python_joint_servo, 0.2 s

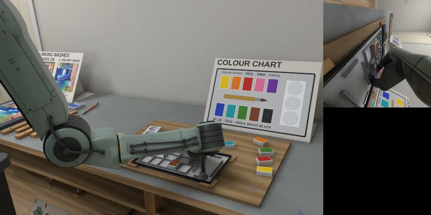R joints 64 12 76 61 -88 -156, 481 -350 854, 75 -25 -62, 33 94 2, 13, tips 19 34 149, 20 78 150, 8 54 76, -13 51 68. Torso joints 738. Camera -428 -471 1348, 91 23 -33, 21 -97 -8
arm.servo_j([1.119, 0.205, 1.320, 1.069, -1.531, -2.715])
arm.gripper.move(0.013)
arm.move_thumb(0.019, 0.034, 0.149)
arm.move_index(0.020, 0.078, 0.150)
arm.move_middle(0.008, 0.054, 0.076)
arm.move_ring(-0.013, 0.051, 0.068)
torso.move(0.738)

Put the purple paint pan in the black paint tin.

arm.servo_j([1.117, 0.207, 1.321, 1.063, -1.533, -2.706])
arm.gripper.move(0.010)
arm.move_thumb(0.020, 0.034, 0.149)
arm.move_index(0.020, 0.077, 0.150)
